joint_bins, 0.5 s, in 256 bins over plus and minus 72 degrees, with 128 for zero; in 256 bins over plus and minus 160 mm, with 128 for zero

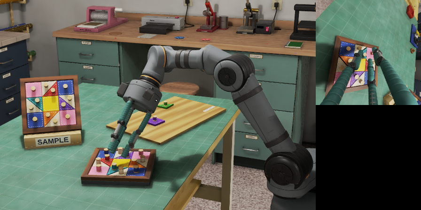R joints -68 79 29 68 14 98 -31, 573 258 81, 20 66 -73, 20 70 68, 36. Torso joints 537. Camera 7 1317 641, 36 -87 -34, -93 -38 -2

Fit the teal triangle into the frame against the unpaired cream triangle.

118 150 104 146 130 116 152 188 128
